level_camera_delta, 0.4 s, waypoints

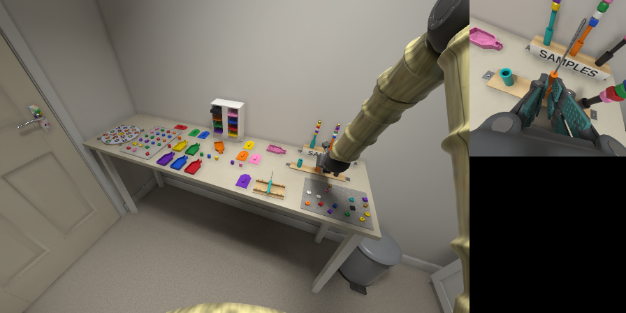R 419 573 685, 22 64 74, 96 0 -28, 11. Camera 1455, 0 62 79, 100 0 0

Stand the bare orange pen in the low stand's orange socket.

R500512499500500500518
